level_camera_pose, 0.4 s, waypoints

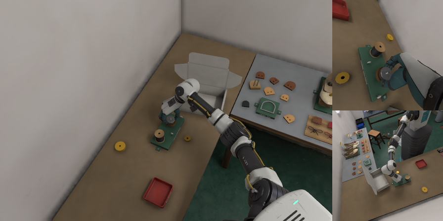R -28 1180 781, -1 100 0, -96 -1 -29, 38, tips 15 19 125, 24 73 126, 6 72 126, -10 40 66, -21 39 59. Base. Camera 2051, -3 82 58, 100 4 0
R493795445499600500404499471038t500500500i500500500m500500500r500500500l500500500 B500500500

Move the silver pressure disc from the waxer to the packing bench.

R493792445500600500404499471022t501514497i499494498m500495498r500500497l500500497
